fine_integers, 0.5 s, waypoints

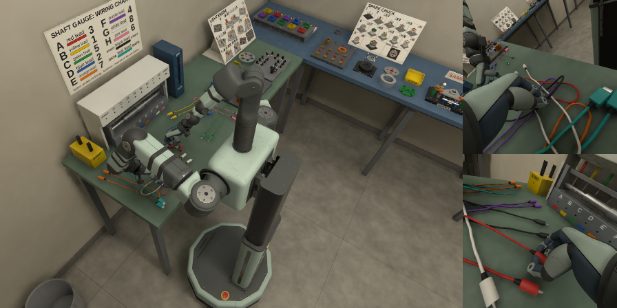R 489 -119 872, -16 40 -90, 93 36 -1, 4, tips 15 25 90, 16 46 91, 5 37 60, -8 34 54. L 403 86 895, -25 7 -97, 25 97 0, 0, tips 13 -36 105, 15 -42 105, 5 -37 61, -8 -34 54. Base. Camera -198 620 2106, 26 -56 -79, -85 -51 8
48896,-11883,87248,-15643,-22678,-3421,386,1479,2514,9021,1558,4648,9144,546,3672,6031,-827,3384,5373,40254,8617,89468,-3610,-28575,-526,0,1288,-3633,10542,1501,-4220,10533,536,-3712,6074,-839,-3391,5425,0,0,0

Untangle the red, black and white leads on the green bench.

48896,-11883,89048,-15639,-22688,-3344,0,1530,3096,8790,1678,4003,8816,547,3674,5600,-826,3386,4972,40145,8612,89399,-3439,-28532,-464,0,1513,-6228,9400,1882,-1988,9390,536,-3715,5642,-837,-3391,5071,-13,-15,0
